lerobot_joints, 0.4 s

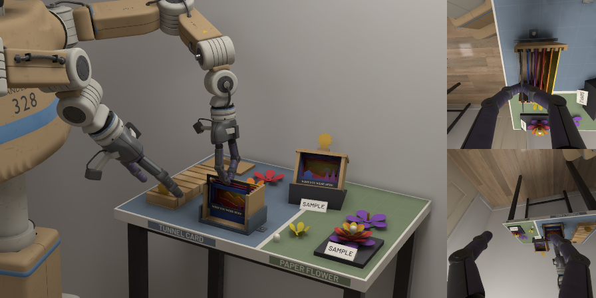R joints 117 45 -112 133 -46 -15 33, 405 -143 266, 45 44 -77, -77 64 -9, 102, tips 0 -60 146, 0 59 147. L joints 101 31 -117 89 -61 6 40, 463 250 129, 12 -9 -99, 32 95 -4, 0, tips 0 8 145, 0 -5 146. Torso joints 609. Base. Camera 784 -1397 807, -19 92 -34, 98 21 3
{"right_j1.pos": 116.8, "right_j2.pos": 45.2, "right_j3.pos": -112.2, "right_j4.pos": 133.2, "right_j5.pos": -45.9, "right_j6.pos": -15.2, "right_j7.pos": 32.8, "right_grip.pos": 81, "right_thumb_x.pos": 0.0, "right_thumb_y.pos": -59.6, "right_thumb_z.pos": 146.3, "right_index_x.pos": 0.0, "right_index_y.pos": 58.9, "right_index_z.pos": 146.7, "left_j1.pos": 100.7, "left_j2.pos": 30.9, "left_j3.pos": -116.5, "left_j4.pos": 88.8, "left_j5.pos": -60.9, "left_j6.pos": 5.7, "left_j7.pos": 40.3, "left_grip.pos": 0, "left_thumb_x.pos": 0.0, "left_thumb_y.pos": 7.9, "left_thumb_z.pos": 145.1, "left_index_x.pos": 0.0, "left_index_y.pos": -5.5, "left_index_z.pos": 146.0, "t1.pos": 608.9, "forward.pos": 0.0, "left.pos": 0.0, "turn_left.pos": 0.0}

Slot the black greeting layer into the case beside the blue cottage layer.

{"right_j1.pos": 116.8, "right_j2.pos": 45.2, "right_j3.pos": -112.2, "right_j4.pos": 133.2, "right_j5.pos": -45.9, "right_j6.pos": -15.2, "right_j7.pos": 32.7, "right_grip.pos": 81, "right_thumb_x.pos": 0.0, "right_thumb_y.pos": -59.8, "right_thumb_z.pos": 146.2, "right_index_x.pos": 0.0, "right_index_y.pos": 59.2, "right_index_z.pos": 146.6, "left_j1.pos": 98.5, "left_j2.pos": 30.6, "left_j3.pos": -116.9, "left_j4.pos": 88.0, "left_j5.pos": -59.3, "left_j6.pos": 4.1, "left_j7.pos": 39.7, "left_grip.pos": 0, "left_thumb_x.pos": 0.0, "left_thumb_y.pos": -1.3, "left_thumb_z.pos": 141.1, "left_index_x.pos": 0.0, "left_index_y.pos": 9.5, "left_index_z.pos": 138.8, "t1.pos": 609.0, "forward.pos": 0.0, "left.pos": 0.0, "turn_left.pos": 0.0}
